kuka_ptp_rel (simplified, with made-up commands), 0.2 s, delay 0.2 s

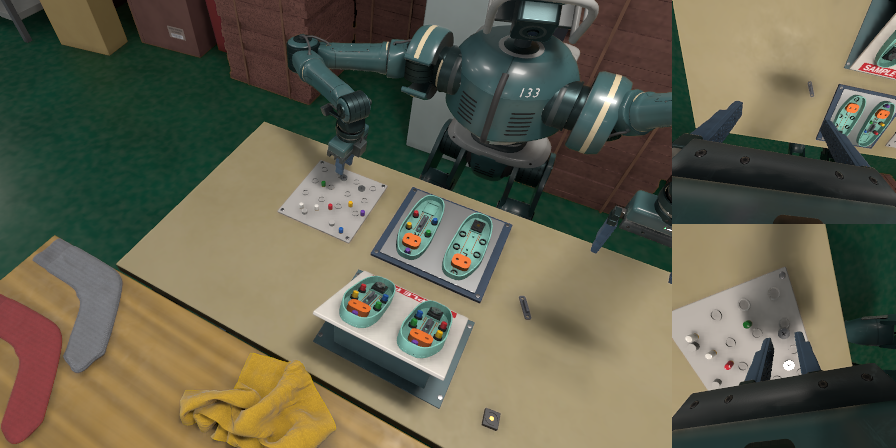R joints 88 70 -81 130 -87 105 -26, 328 -296 60, -7 -15 -99, -100 8 6, 30. L joints -31 139 39 78 131 -96 19, 471 342 271, -1 -1 -100, 0 -100 1, 110. Torso joints 262. Base. Camera 1094 148 897, -54 -33 -77, -52 86 -1

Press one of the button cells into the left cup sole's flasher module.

R: PTP_REL {A1 -0.03, A2 0.08, A3 -0.01, A4 0.09, A5 -0.03, A6 -0.04, A7 0.01}
